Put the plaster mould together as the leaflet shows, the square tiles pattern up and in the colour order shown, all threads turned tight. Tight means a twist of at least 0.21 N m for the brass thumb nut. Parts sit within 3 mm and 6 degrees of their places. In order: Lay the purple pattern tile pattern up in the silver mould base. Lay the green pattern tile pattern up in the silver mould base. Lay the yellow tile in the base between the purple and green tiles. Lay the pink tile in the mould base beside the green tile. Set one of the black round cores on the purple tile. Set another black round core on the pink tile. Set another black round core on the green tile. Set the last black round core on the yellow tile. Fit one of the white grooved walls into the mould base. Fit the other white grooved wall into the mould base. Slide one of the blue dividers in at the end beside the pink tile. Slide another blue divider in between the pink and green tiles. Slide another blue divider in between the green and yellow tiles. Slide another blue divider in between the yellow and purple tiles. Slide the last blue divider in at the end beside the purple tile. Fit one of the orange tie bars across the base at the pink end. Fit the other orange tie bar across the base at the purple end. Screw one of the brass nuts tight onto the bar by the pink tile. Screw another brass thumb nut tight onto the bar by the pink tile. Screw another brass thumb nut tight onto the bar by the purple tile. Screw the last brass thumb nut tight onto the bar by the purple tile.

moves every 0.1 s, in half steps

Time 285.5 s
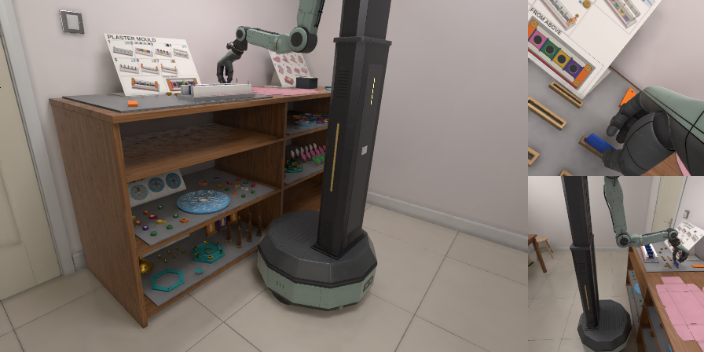C520 R447525677500600500424500565021t520536648i531576650m508576650r487548580e540476608

R500518500
R500512500
R500506500
R500502500
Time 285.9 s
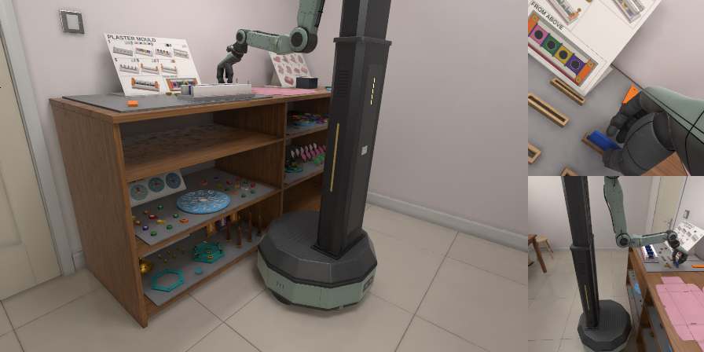C520 R447528677500600501424499565021t520536648i531576650m508576650r487548580e540476608

hold
hold
Rt500502501i500495500m500496500
Rt500504501i500493500m500495500
Rt500505500i500493500m500495500
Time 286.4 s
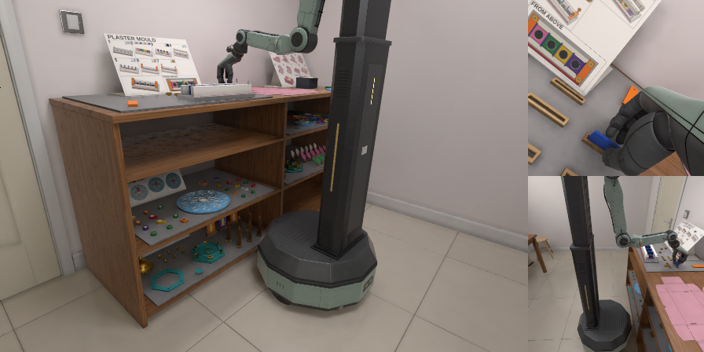C520 R447528678500600501424499565015t520538649i531572651m508573650r487548580e540476608

Rt500507499i500493499m500494499
Rt500506499i500493499m500495499
Rt500505500i500494500m500495500
Rt499502500i500498500m500496500
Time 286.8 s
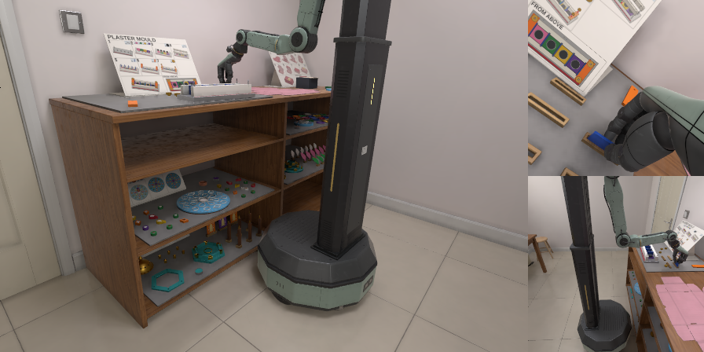C520 R447528678500600501424499565002t520544649i531565650m508566649r487548580e540476608

Rt499499500i499500500m500496501
Rt500504499i499497499m500500499
Rt501509497i499495498m500499498r500501498
Rt501513496i499493498m500498498r500500496
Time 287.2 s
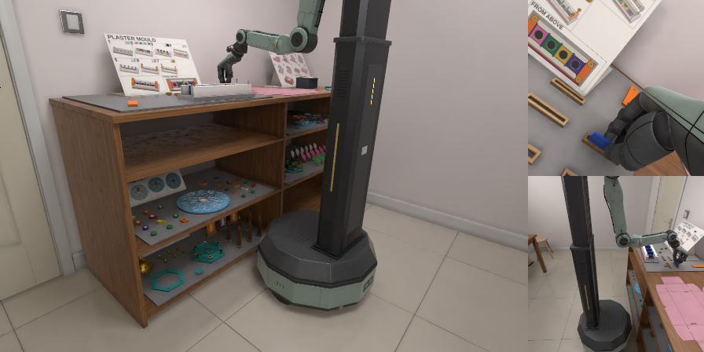C520 R447528677500600501424499565001t520545649i531564650m508565649r487548579e540476608

hold
Rt501510497m500496499r500500496
Rm500496498r500500497
Rr500500497
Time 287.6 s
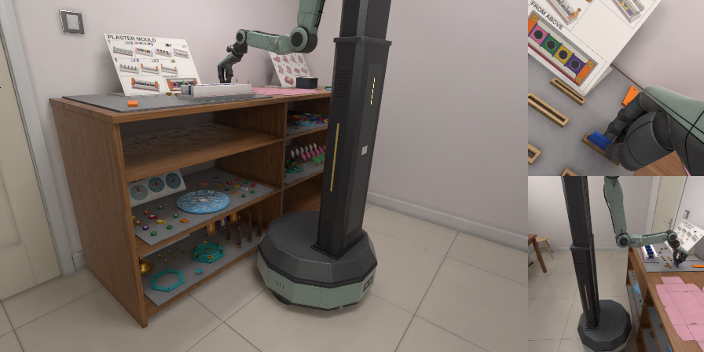C520 R447528678500600501424499565000t520545649i531564651m508565649r487548574e540476608

Rr500501497
hold
Rr500501497
hold
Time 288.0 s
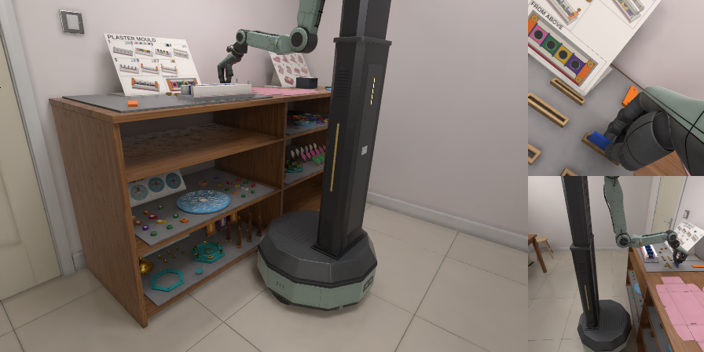C520 R447528678500600501424499565000t520545649i531564651m508565649r487549571e540476608

R501502498m499497499r500501497
hold
hold
R501488498499500497500r500501499
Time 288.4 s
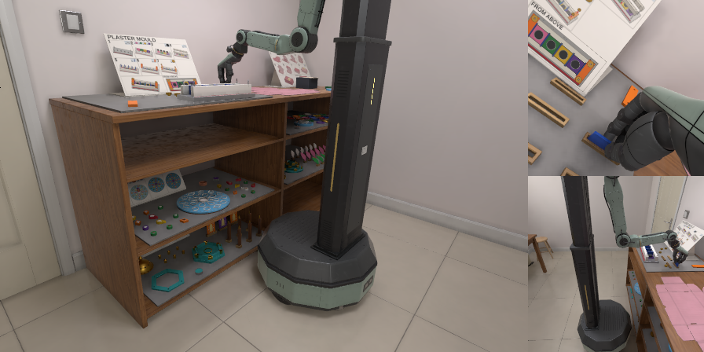C520 R447528677500600501424499565000t520545649i531564651m508565649r487550568e540476607

R501470498
R500446500
R501434494500494500500
R508440470499476502500
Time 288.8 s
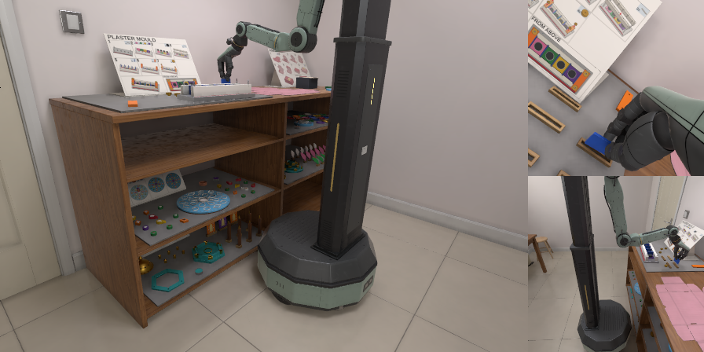C520 R447517677500600501423500564000t520545649i531563651m508565650r487551567e540476608

R516454445499458502500
R518466430500450500500
R514468425498446499500
R506464422497444501500
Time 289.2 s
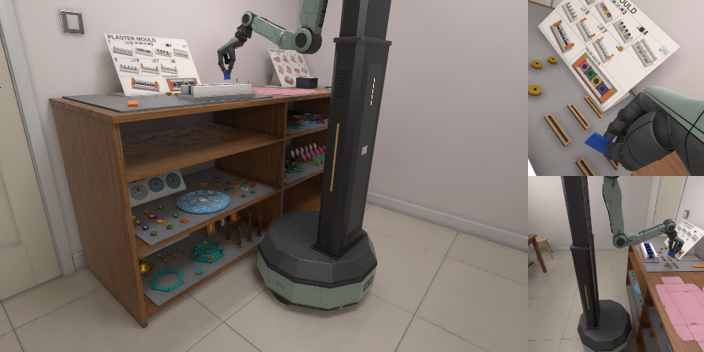C520 R451509662500600501405499533000t520545649i531563651m508565650r487551567e544477604

R498456420497446501500
R495450418497446501500
R496450421496444502500
R508472431496444502500
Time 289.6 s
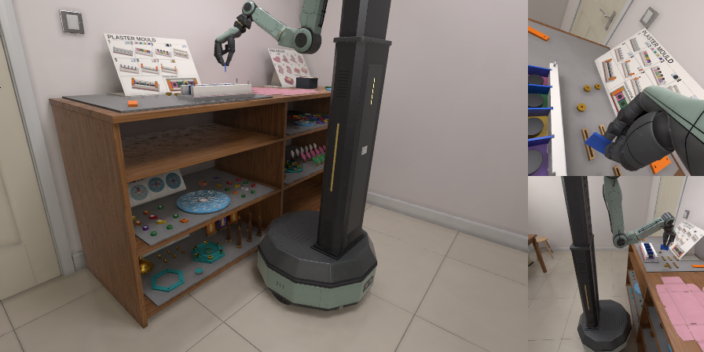C520 R450498645498600500400498491000t520545649i531563651m508565650r487551567e544476604

R526496444497446501500
R543520455497446501500
R554536464497446501500
R556546473498452499500
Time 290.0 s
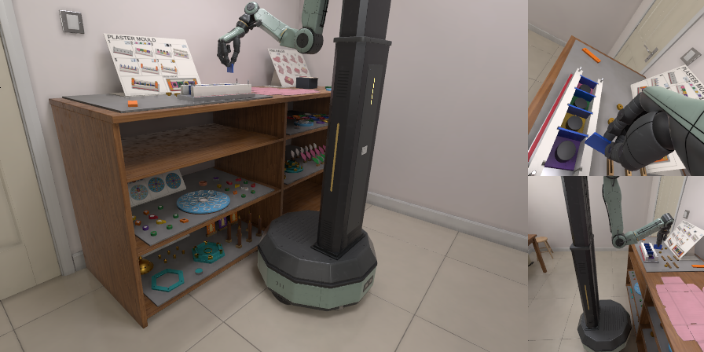C520 R459501634497600499412497452000t520545649i531563651m508565650r487551567e546477603

R552548479498460499500
R543540486498468499500
R533530492500478500500
R516516496500488500500
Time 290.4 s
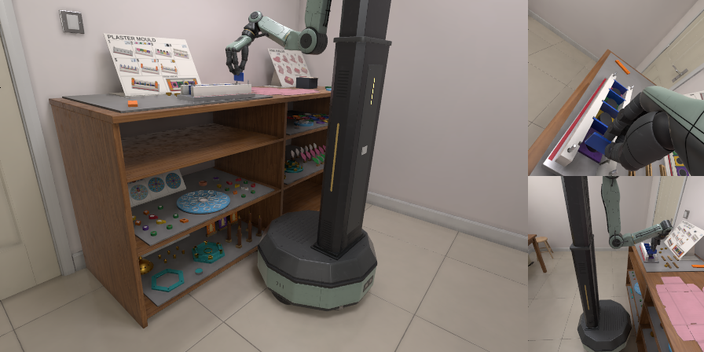C520 R468510630497600498427497432000t520545649i531563651m508565650r487551567e550477600

hold
hold
hold
hold
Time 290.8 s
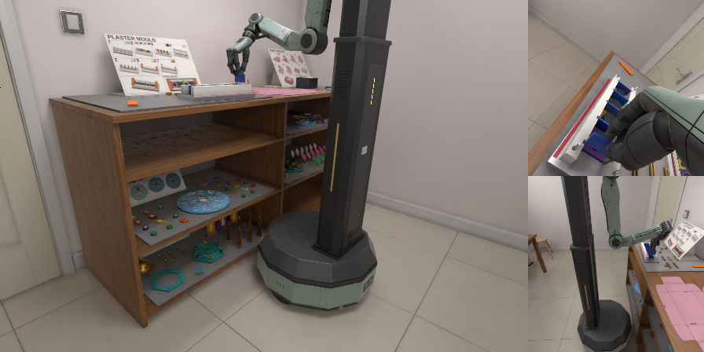C520 R469511630497600498428497431000t520545649i531563651m508565650r487551567e550477600

R500502500498502499500
R500502500498506499500
R499502502500506500500
R500502500500506500500
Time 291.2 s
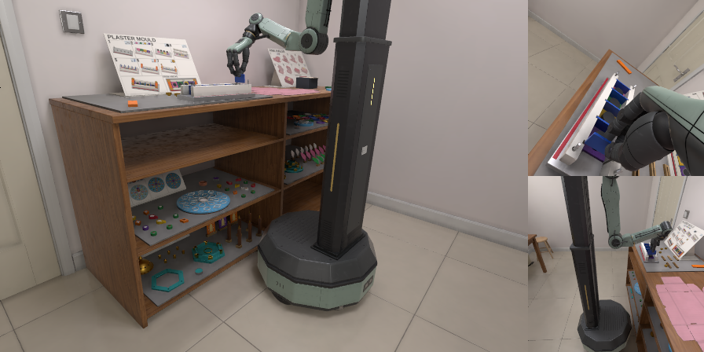C520 R469511630498600498426497433000t520545649i531563651m508565650r487551567e550477600

R500502500497506501500
R500504500497506501500
R500508500
R500510500
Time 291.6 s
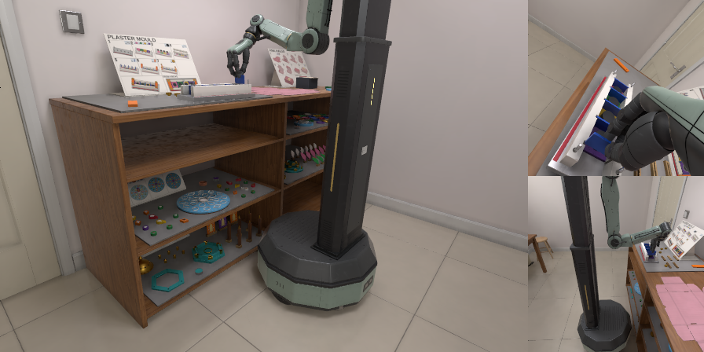C520 R469512630497600496423496436000t520545649i531563651m508565650r487551567e551477599

R500508500
R500504500
R500504500
R500506500
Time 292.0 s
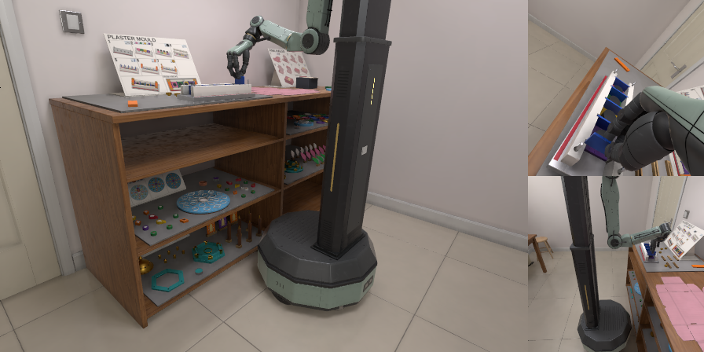C520 R469514630497600496423496436000t520545649i531563651m508565650r487551567e551477599

hold
hold
hold
hold
R500500500502500504500
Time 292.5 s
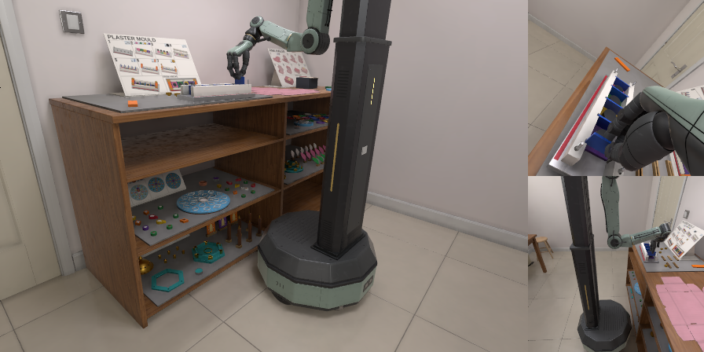C520 R469514630497600497423495436000t520545649i531563651m508565650r487551567e552477599

R501502498506500506500
R504510498
R503518499
R500522500
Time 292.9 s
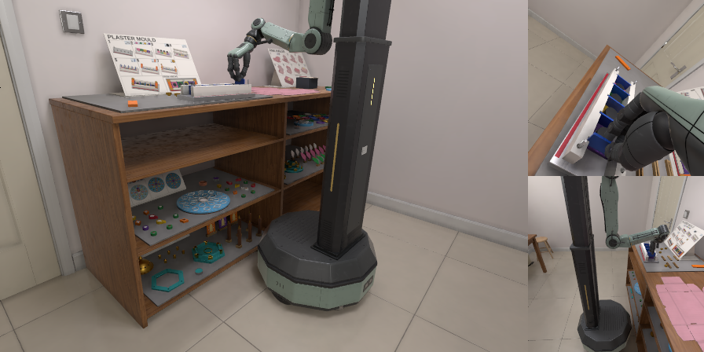C520 R469517630495600499424495436000t520545649i531563651m508565650r487551567e554477597

R500524500
R500522500
R500520500
R500514500
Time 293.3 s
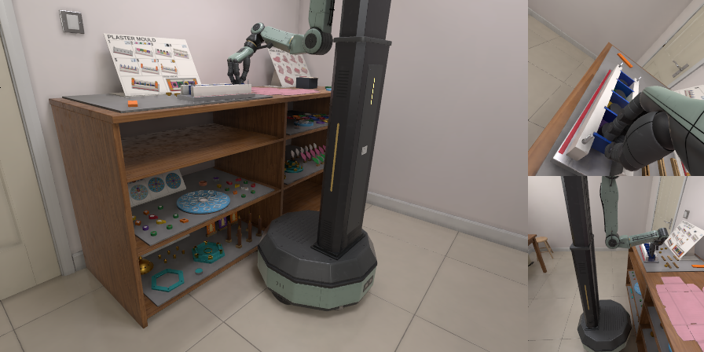C520 R469522630495600499424495436000t520545649i531563651m508565650r487551567e554477596

R500510500
hold
hold
hold
Rt501505499i499497499m500498499
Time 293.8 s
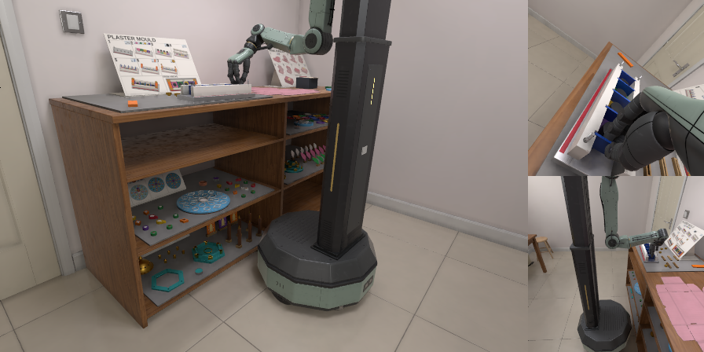C520 R469522630495600499424495436000t520545649i531563651m508565650r487551567e554477596

Rt501500500i500499500m500499500
Rt500499500i500501500m500501500
hold
Rt500499500i500501500m500501500
Ri500502500m500502500
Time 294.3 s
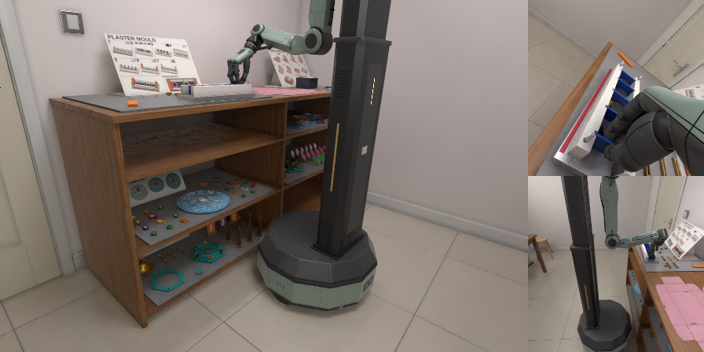C520 R469523630495600499424495436004t520543649i531565651m508567650r487551567e554477596

Rt500495500i500506500m500505500r500500501
Rt500494500i500512501m500506500r500498506
Rt500496500i499508500m500505500
Rt500499500i499503499r500499507
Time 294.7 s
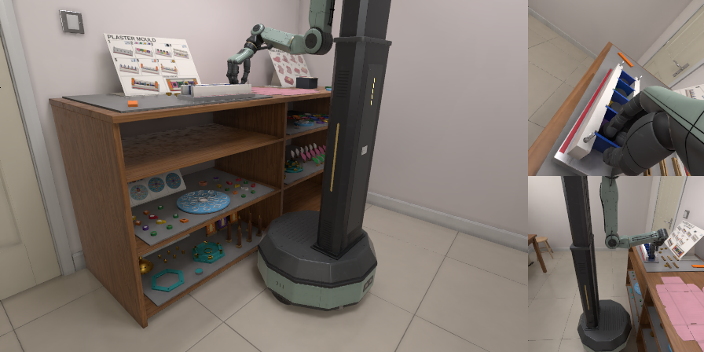C520 R469523630495600499424495436017t519538649i531574651m508573650r487549573e554477596

Rr500499506
Rr500499505
Rr500499503
Rr500500502
R500498500
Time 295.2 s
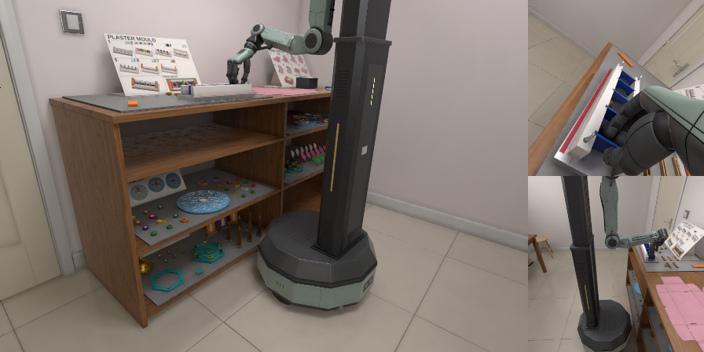C520 R469523630495600499424495436016t520538649i530574650m508574650r487548579e554477596

hold
R500498500
R500496500
R500490500
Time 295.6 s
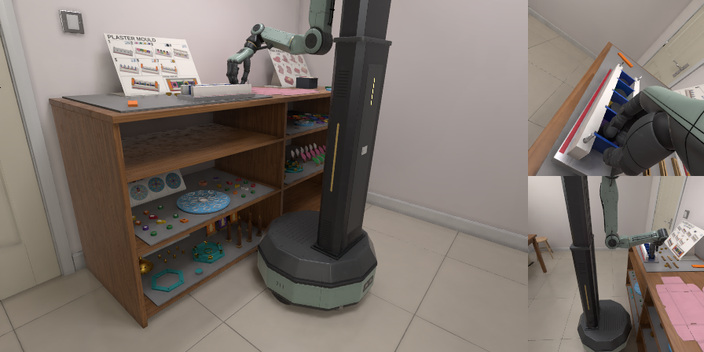C520 R469522630495600499424495436016t520538649i530574650m508574650r487548580e554477596

R500486500
R500480500
R500474500
R500470500
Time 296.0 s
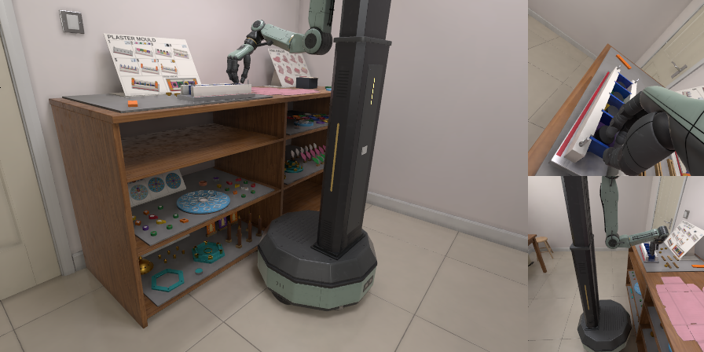C520 R469518630495600499424495436016t519538649i530574650m508574650r487548580e554477597

R500468500
R500476500
R499488502
hold
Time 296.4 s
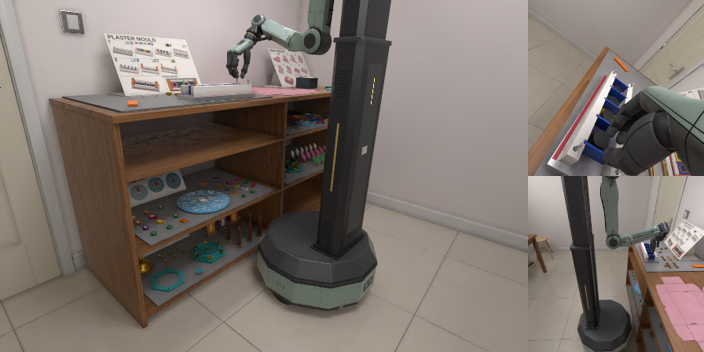C520 R469512630495600499424495436016t519538649i530574650m508574650r487548580e553477598

hold
hold
Rt500499500i500503501m500499499
Rt499488502i499515503m499492493
Rt500470503i498533503m499479471
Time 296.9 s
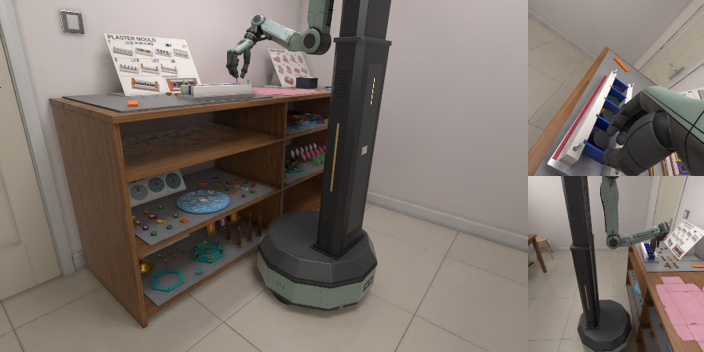C520 R469512630495600499424495436021t519535650i530579652m507571647r487548580e553477598

Rt500458500i494541499m500482455
Rt501465497i491533496m501492458
Rt501478495i493518495m501500473
Rt500490497i495507497m501500487
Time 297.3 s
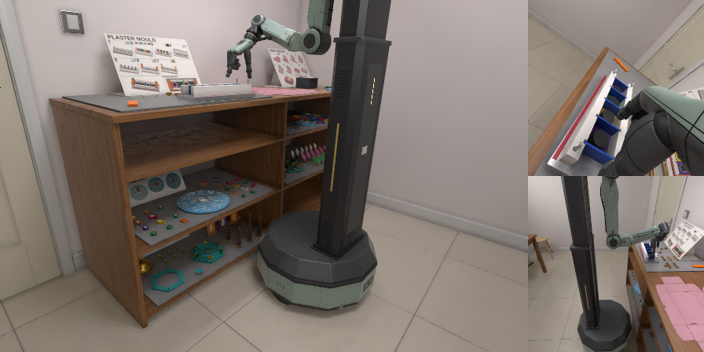C520 R469512630495600499424495436077t520491649i522622650m508553596r487548580e553477598

Rm500499494
Ri499503499
Rm500500499
hold
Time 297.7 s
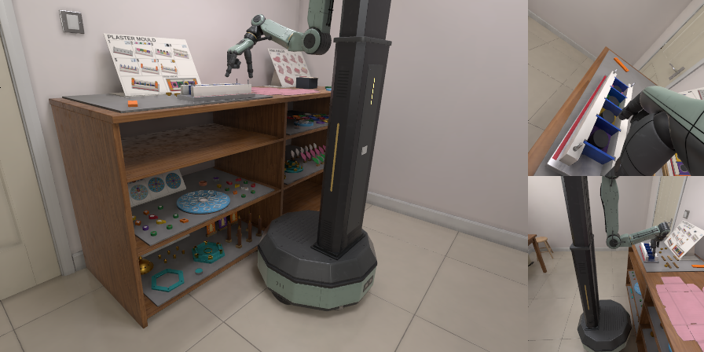C520 R469512630495600499424495436082t519487647i520624649m508552590r487548580e553477598

hold
hold
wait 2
R486496485500502500500t500509501i500497501
R471494467t500512501i500493501
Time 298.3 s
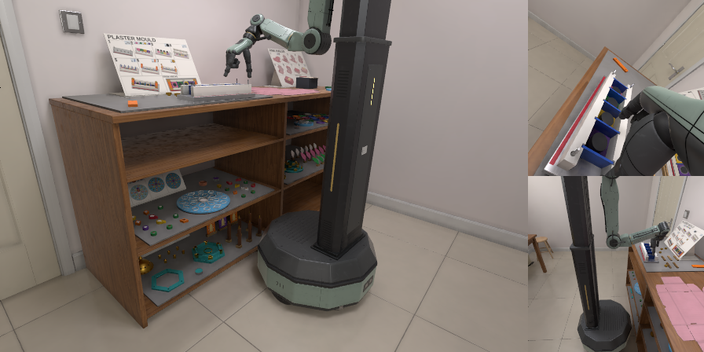C520 R467512628495600499423495436076t519493648i520623649m508553590r487548580e553477598

R457490451500504500500t500513501i500490501
R444486441500506500500t500511500i500490500
R436484432500506500500t500511500i500491500
R432482427500506500500t500509498i500491500
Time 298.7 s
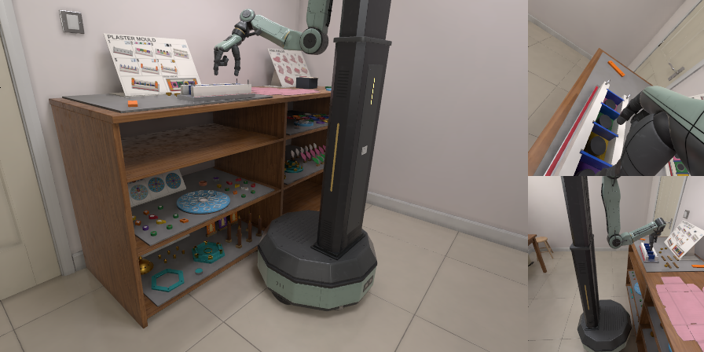C520 R454509614496600500420497439054t520508648i520609650m508553590r487548580e551477598

R430482426500506500500t500510492i500490499
R428482425499506502500t502511485i500490493
R429482423499506502500t502510483i500490488
R429482423499508502500t501505490i502491484
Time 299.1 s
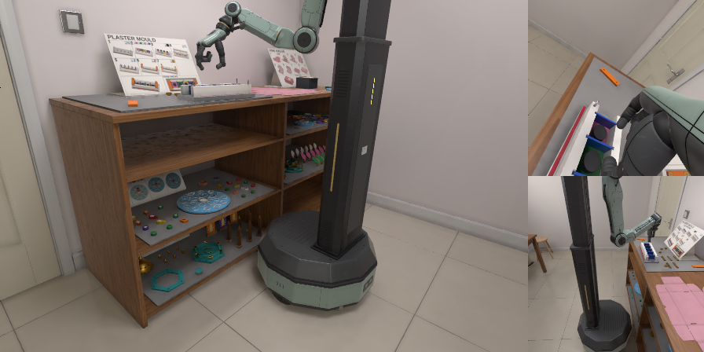C520 R438505598497600500418498443033t522522632i520594640m508553590r487548580e542477599

R428482425499508502500t500504495i501495492
R428482425497506501500t500505498i499501505m500500499r500500499
R428482425497506501500t501500499i500501501m500500499r500499500
R428482425499506502500t501500500i501497494m500499500r500500501
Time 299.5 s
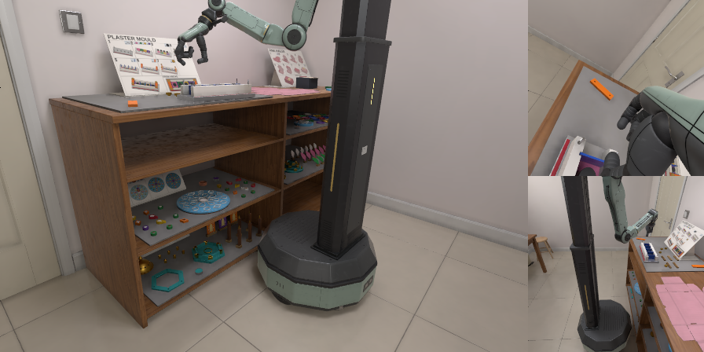C520 R423502581498600500415498448028t522525629i521592637m508553589r487548579e529474598

R429482423500506500500t500499500i501497492m500500501r500500501
R429482423500508500500t499498501i500499498
R428482425499508502500t500501499i500500501m500500499r500500499
R428482425499506502500t500499500i500500499m500500499
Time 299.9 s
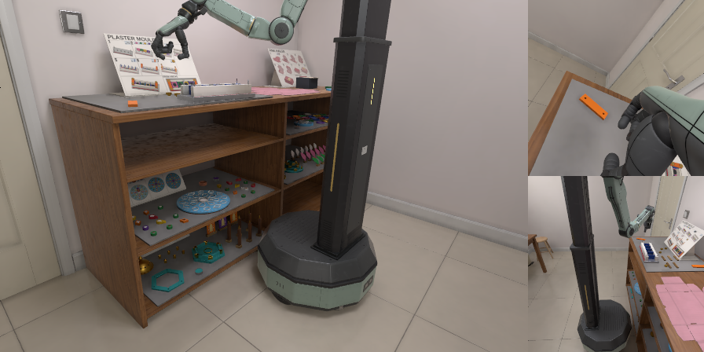C520 R407498564499600500412500452028t522524629i522589632m508552589r487548580e515469592

R428482425499506502500t500499501i500500499
R428480425499506502500t500502500i501497498m500500499r500500499
R430482426500508500500t500501499i500499499m500500501r500500501
R430482426499508502500t500503499i500497499m500500501r500501500
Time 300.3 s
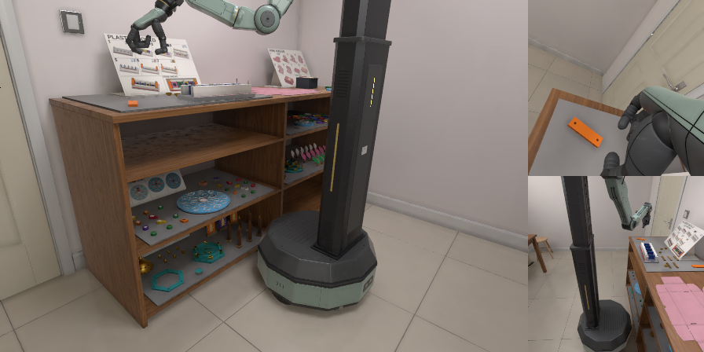C520 R391495548501600500410501457026t522525629i522588630m508552589r487548579e499460584

R437482433499506502500t500499500i500501500r500500501
R447484443499504502500t500499500
R460488458499504502500i500501500
R470492473
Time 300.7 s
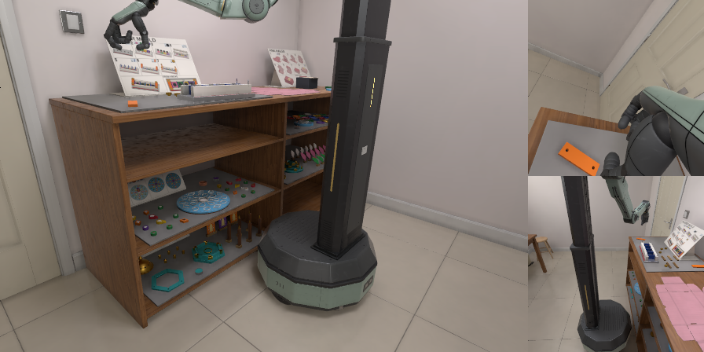C520 R381492536501600500408501460027t522525629i522588630m508552590r487548580e488450577

R485494486
R495498497
hold
hold
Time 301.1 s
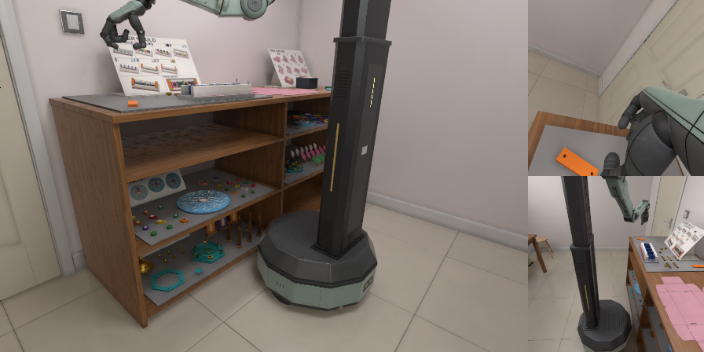C520 R379492535500600500408500460027t522525629i522588630m508552590r487548580e486448576

hold
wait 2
R499498502
hold
hold
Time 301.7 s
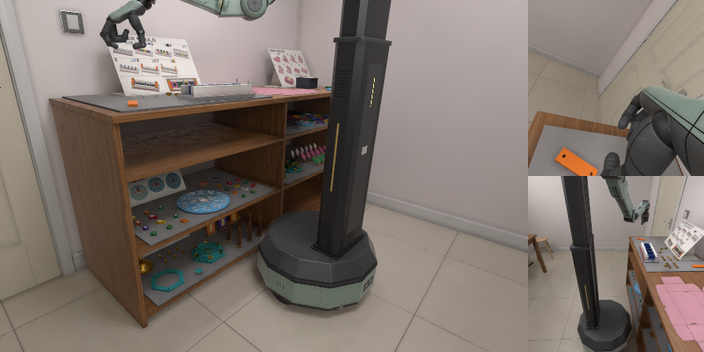C520 R379491535500600500408500460027t522525629i522588630m508552590r487548580e486448576

hold
R500504500
R500512500e500512500
R502524501e500528500
R502536501e500538500
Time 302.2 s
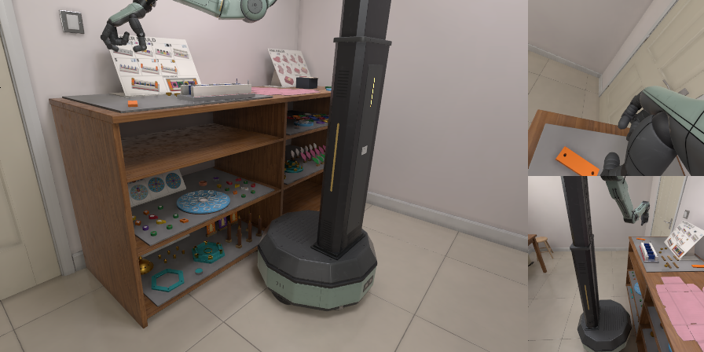C520 R379495535500600500408500460027t522525629i522588630m508552590r487548580e486451576

R500546500e500540500
R500550500e500540500
R500544500e500540500
R500538500e500540500
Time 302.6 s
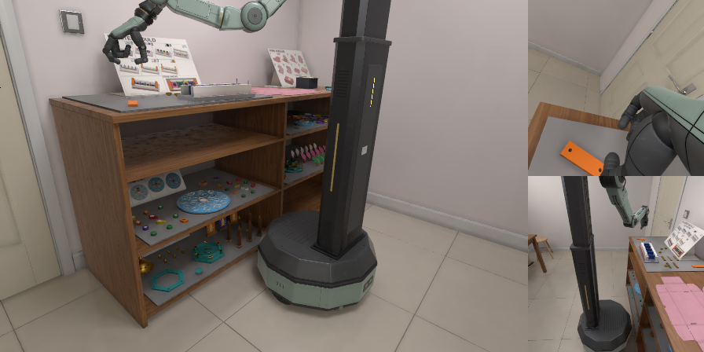C520 R379505535500600500408500460027t522524629i522588630m508552590r487548580e487460576

R500538500e500540500
R500538500e500540500
R500540500e500540500
R500540500e500540500
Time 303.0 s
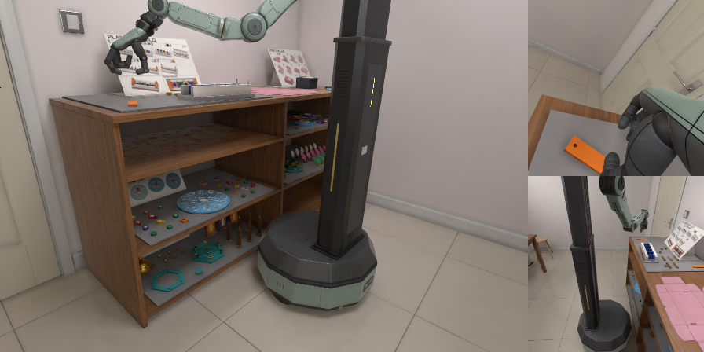C520 R379514535500600500408500460027t522524629i522588630m508552590r487548580e486469576

R500540500e500540500
R502540501e500540500
R502538501e500540500
R500538500e500540500
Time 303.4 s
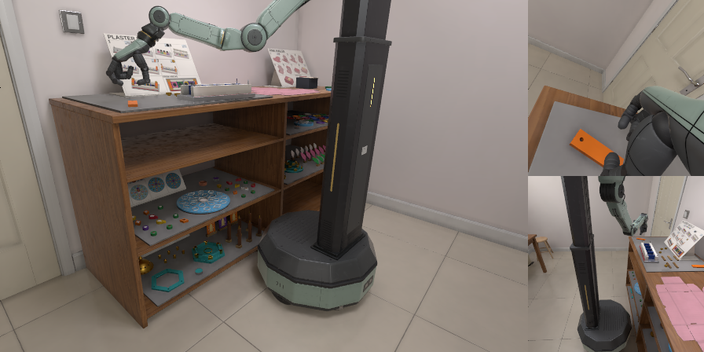C520 R379523535500600500408500460027t522524629i522588630m508552590r487548580e487478576

R500536500e498540499
R500526500e498538499
R500514500e498524499
hold
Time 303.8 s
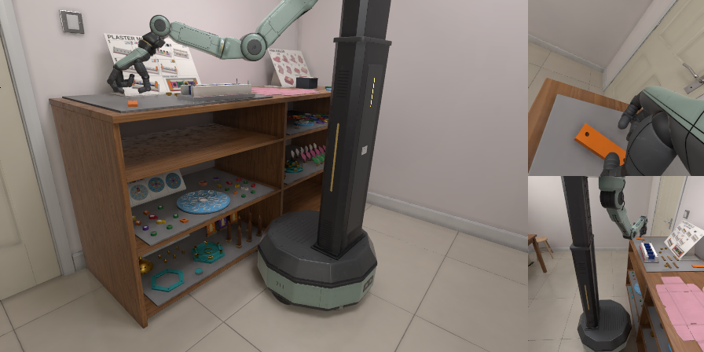C520 R379529535500600500408500460027t522524629i522588630m508552590r487548580e486486576

hold
hold
hold
R500510500
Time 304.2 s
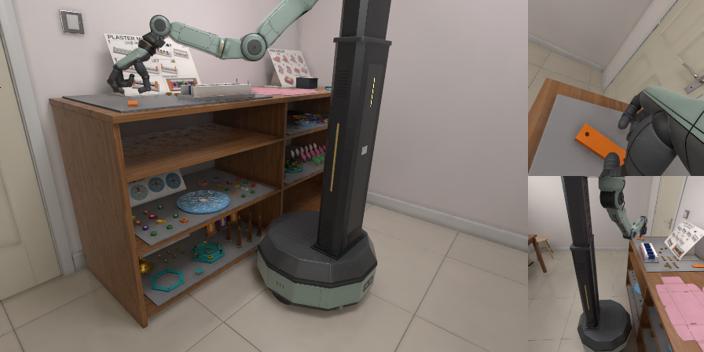C520 R379529535500600500408500460027t522524629i522588630m508552590r487548580e486485576

R501520498
R503526499
R502530501
R500530500
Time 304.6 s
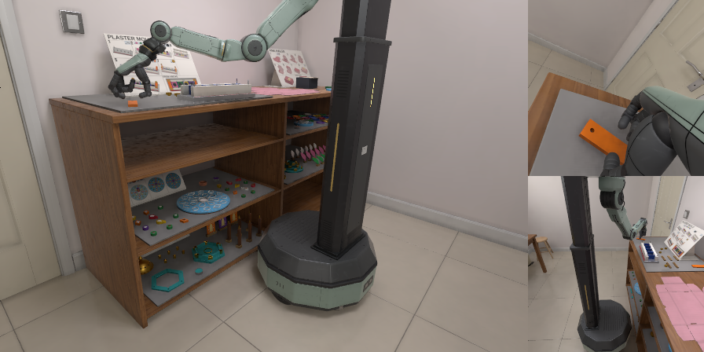C520 R379534535500600500408500460027t522524629i522588630m508552590r487548580e487486576

R500526500
R500520500
R500514500
hold
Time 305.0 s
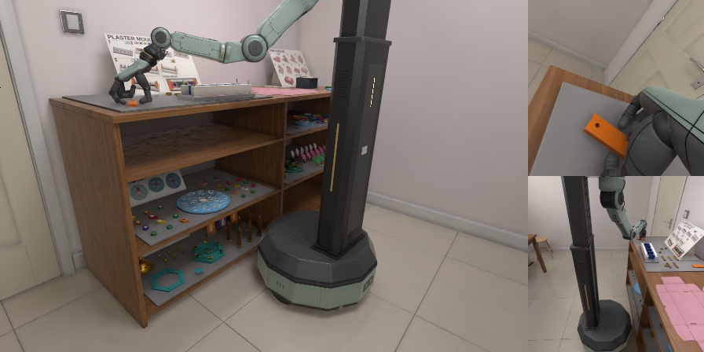C520 R379539535500600500408500460027t522524629i522588630m508552590r487548580e487486576

hold
hold
Rt500503500i500497500
Rt500505500i500496500
Ri500496500
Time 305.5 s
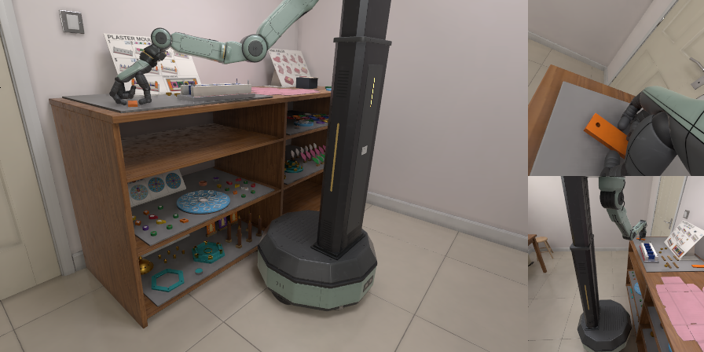C520 R379539535500600500408500460022t522528629i522585630m508552590r487548580e487487576

Rt500503500i500496500
Rt500502500i500496500
Rt500502500i500496501
Rt500502500i500496501
Rt500503500i500498500
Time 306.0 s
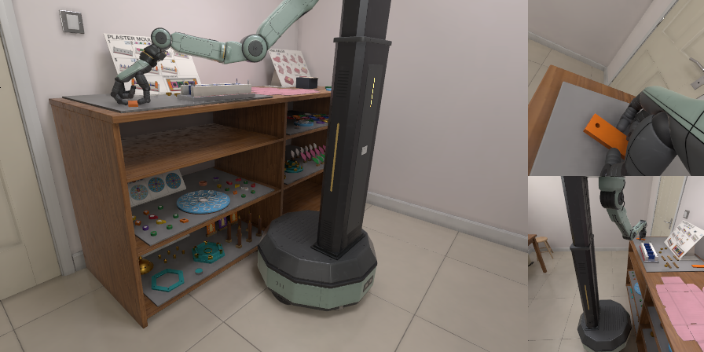C520 R379539535500600500408500460016t522531629i523580631m508552590r487548580e487486576

R502502501t500499499
Rt501502499i501496498m500500498r500500498
Rt501505498i501493497m500499496r500500496
Rt501506498
Rt500507498i501493498m500500496r500500496
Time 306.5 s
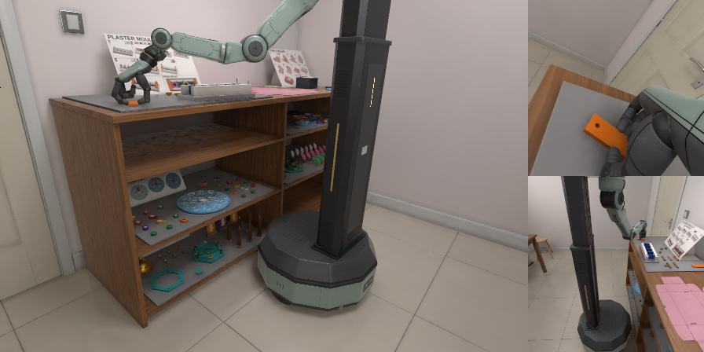C520 R379539535500600500408500460014t523532628i523579630m508552586r487548577e487487576

Rm500500496r500500497
Rm500500496r500500497
Rm500500496r500501497
hold
